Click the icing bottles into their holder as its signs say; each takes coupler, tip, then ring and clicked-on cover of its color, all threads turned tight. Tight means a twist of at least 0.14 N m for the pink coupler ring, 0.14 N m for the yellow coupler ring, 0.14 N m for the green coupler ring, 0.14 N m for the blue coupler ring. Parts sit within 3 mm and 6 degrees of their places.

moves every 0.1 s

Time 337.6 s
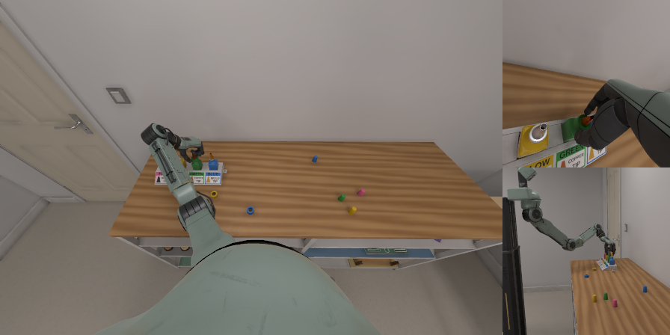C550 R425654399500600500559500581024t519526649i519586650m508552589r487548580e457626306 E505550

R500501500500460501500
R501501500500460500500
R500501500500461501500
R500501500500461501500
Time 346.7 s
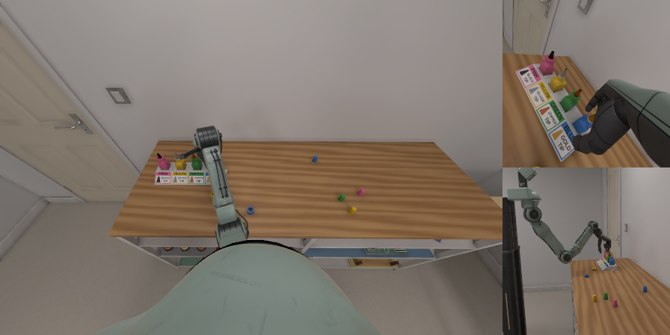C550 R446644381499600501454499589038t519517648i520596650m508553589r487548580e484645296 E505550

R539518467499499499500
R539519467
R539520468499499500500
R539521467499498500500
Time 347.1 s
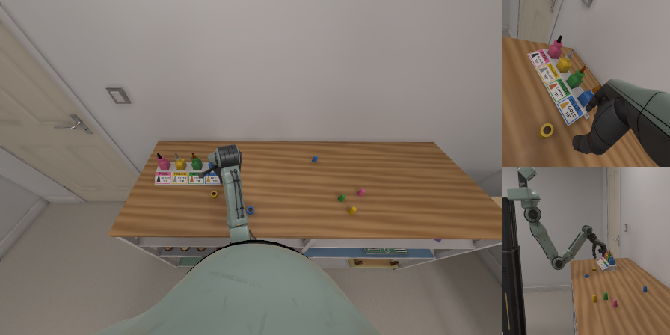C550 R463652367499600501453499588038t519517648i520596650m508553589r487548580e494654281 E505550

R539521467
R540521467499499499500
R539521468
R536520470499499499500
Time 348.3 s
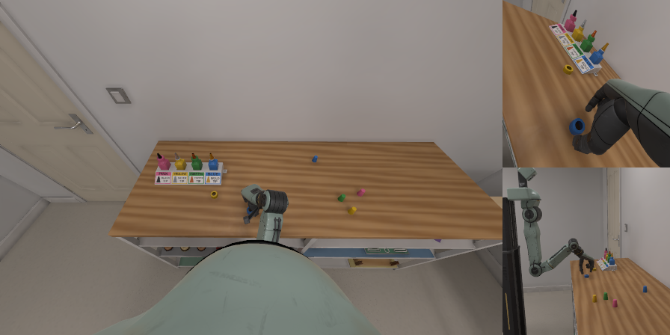C550 R498672338499600500450500586038t519517648i520596650m508553589r487548580e502662244 E505550

hold
hold
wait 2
R500503500t500503500i500497500
R500507501t500506500i500494500
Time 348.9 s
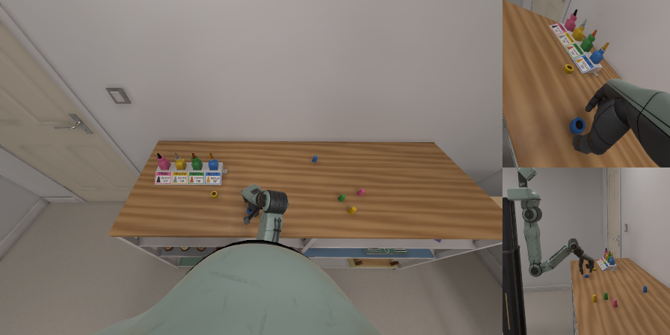C550 R498673338500600500450500586037t519517648i520595650m508553589r487548580e502662244 E505550

R500512501t500509500i500491500
R500515501t500511500i500490500
R500513500t500510500i501489500
R500508500t500509500i501489500
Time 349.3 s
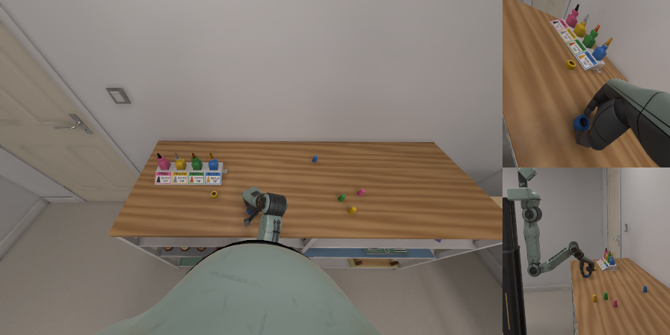C550 R498679338500600500450500586019t519529648i520583650m508553589r487548580e501662241 E505550

R500503500t500509500i501490500
Rt500500499i500499499
Rt501503498i501495498m500500498r500500498
Rt501508497i501492497m500499496r500500496
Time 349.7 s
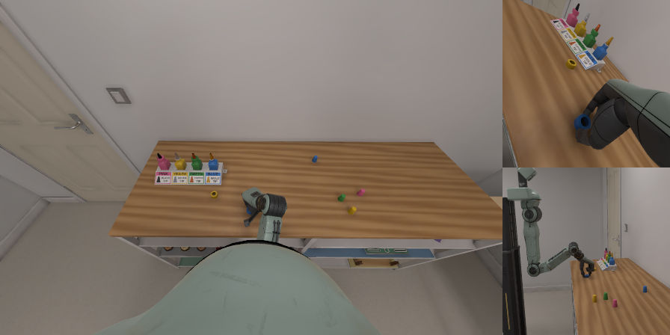C550 R498679338500600500450500586018t519530648i520580650m508553589r487548579e501662241 E505550

hold
Rt501509499i501492499m500500496r500500496
Rm500500496r500500497
Ri501492498m500500496r500500497
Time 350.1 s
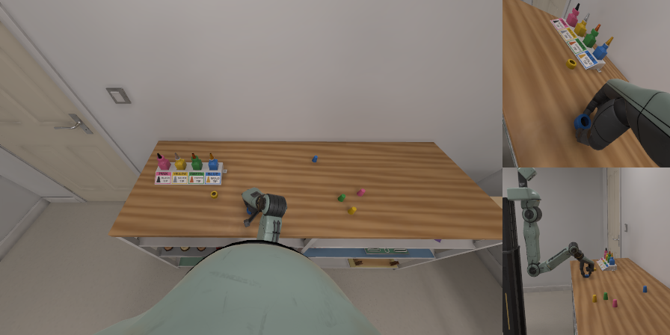C550 R498679338500600500450500586016t519530648i520580650m509552583r487549574e501662241 E505550

Rm500500496r500501497
R500498500
R500494501m500500496r500501497
R497488504500499499500
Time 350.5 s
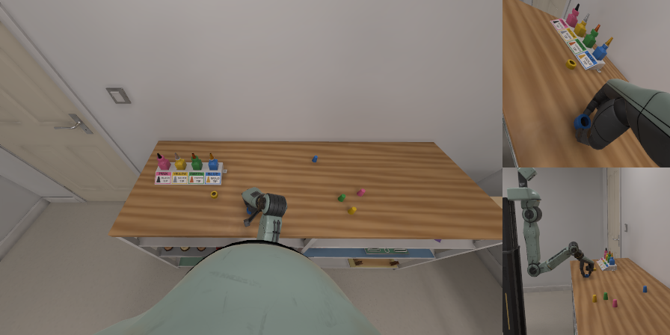C550 R498678338500600500450500586016t519530648i520580650m509552579r487550571e501662241 E505550

R493484508500497499500m500501497r500501497
R489482513500496500500
R485480518500495501500
R481478524500493501500m500501500r499501499
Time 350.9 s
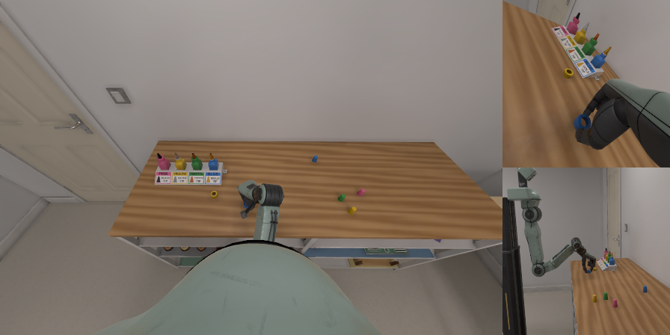C550 R494670344500600500445500583017t519530648i520580650m509553576r487551568e503661252 E505550

R477477529500492500500
R474476532500491500500
R472475533500490500500
R472474533500490501500
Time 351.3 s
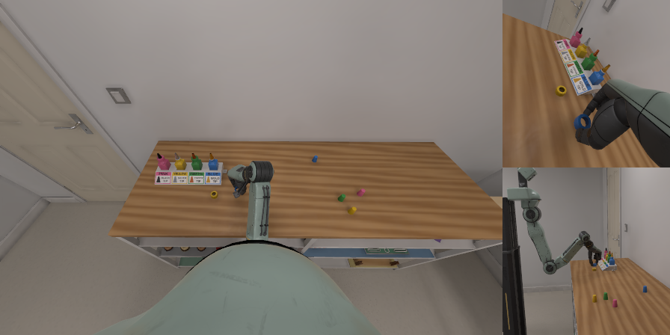C550 R482660357501600500434501575017t519530648i520580650m509554576r486552567e503657273 E505550

R472474533500491501500
R472475534500491501500
R472476534501490501500
R472478533501490500500
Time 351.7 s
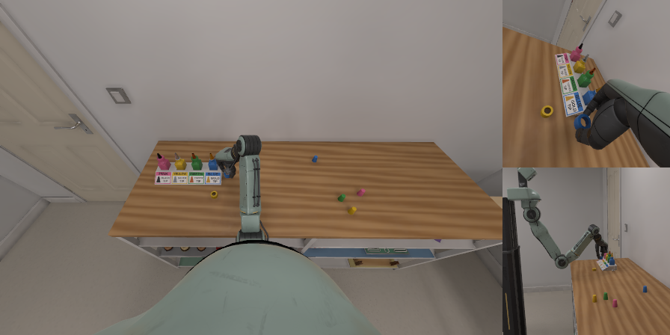C550 R469649372500600499423501564017t519530648i520580650m509554576r486552567e499648293 E505550

R472479533501491500500
R472481534501491501500
R473483533501491501500
R475487531501491501500
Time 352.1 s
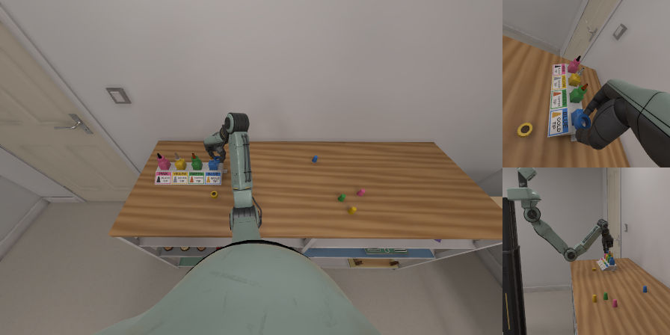C550 R457640387501600499415501552017t519530648i520580650m509554576r486552567e494637310 E505550

R477492528501492501500
R482498523501494500500
R486503517501495500500
R491506511501497501500
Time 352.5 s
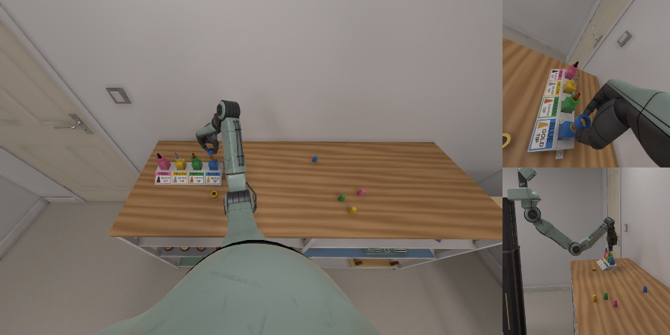C550 R448638397501600499410501543017t519530648i520580650m509554576r486552567e489628318 E505550

R495507507501499501500
hold
R500501501
hold
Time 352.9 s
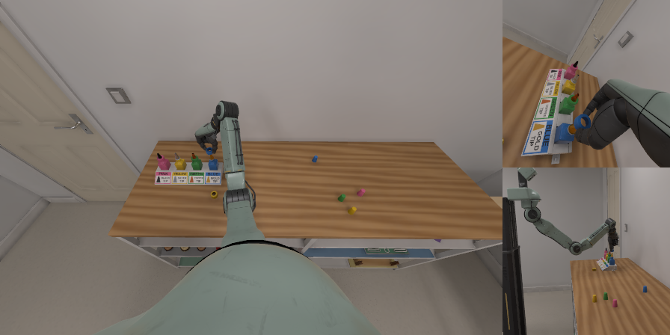C550 R446640399500600500409500542017t519530648i520580650m509554576r486552567e489627319 E505550

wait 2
R501502500
R501505501
R501507501
R501508500
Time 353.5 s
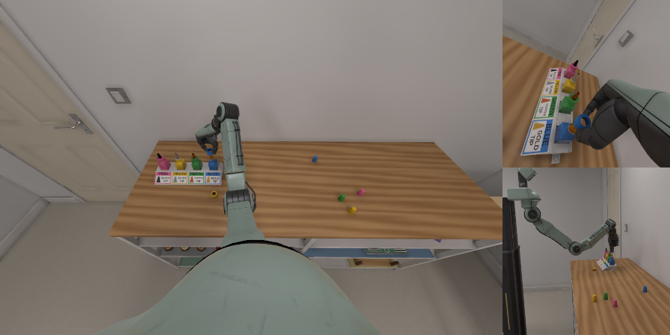C550 R447642399500600500409500542017t519530648i520580650m509554576r486552567e489628318 E505550

R500510499
R500512500
R500512500
R500512500
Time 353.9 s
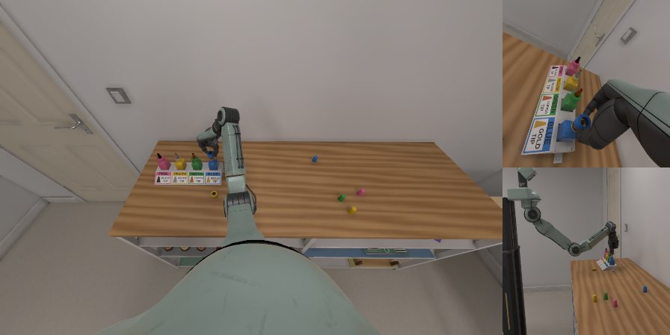C550 R447647399500600500409500542017t519530648i520580650m509554576r486552567e489630316 E505550

R500510500
R500509500
R500508500t502509498
R500507500
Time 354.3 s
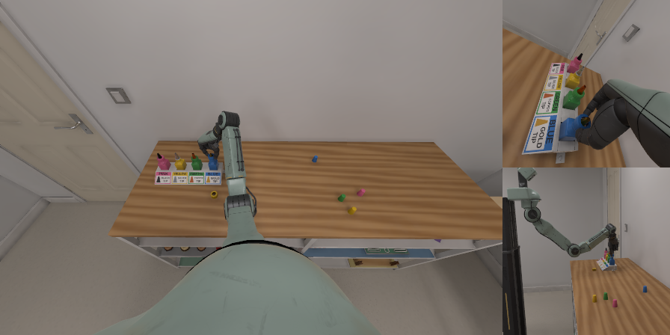C550 R447651399500600500409500542017t520530648i520580650m509554576r486552567e490631315 E505550

R500505500
R500504500
R500504500
R501504500
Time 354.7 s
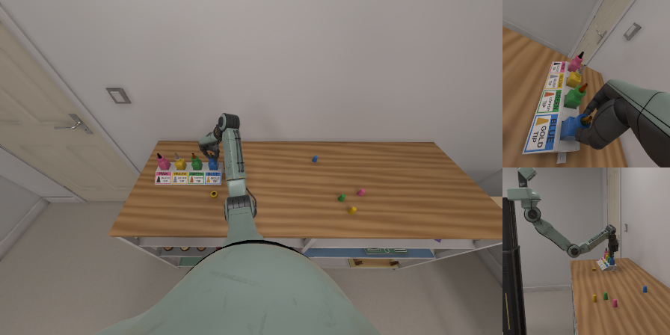C550 R447653399500600500409500542017t521530648i520580649m509554576r486552567e490632314 E505550

R501503500500502500500
R500503500500506500500
R500503500500511500500
R500503500500516500500
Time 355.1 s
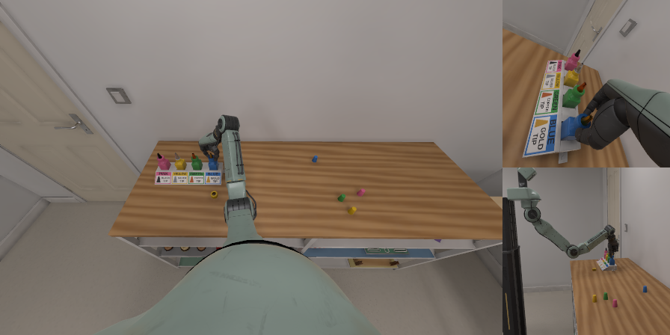C550 R447653399500600500413500550017t520531648i520580649m509554576r486552567e489634312 E505550

R500503500500523500500
R501503500500528499500
R501503500500531499500
R500502500500532500500
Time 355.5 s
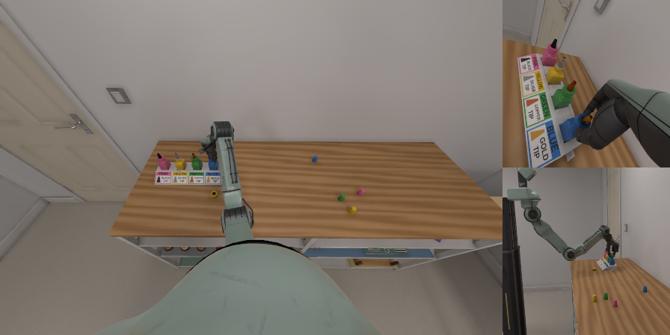C550 R447654399500600500439500580017t520531648i520580649m509554576r486552567e487639306 E505550

R500502500500533500500
R500503500500533500500
R500503500500533499500
R500502500500533499500
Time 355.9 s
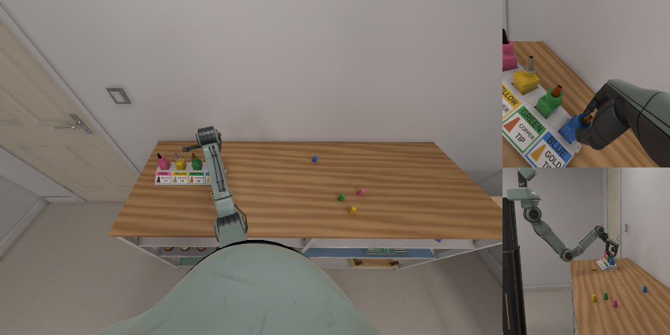C550 R447654399500600500485500599017t520531648i520580649m509554576r486552567e481641301 E505550

R500502500500533499500
R500502500500533499500
R500502500500533500500
R500502500500533500500
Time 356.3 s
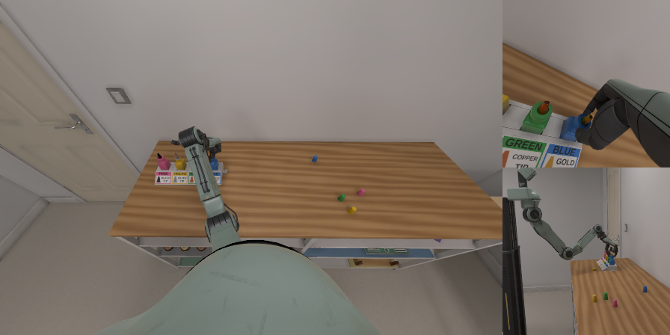C550 R447654399499600500534500594017t520531648i520580649m509554576r486552567e474639301 E505550

R500501500500532499500
R500500500500530499500
R500500500500525499500
R500499500499520499500
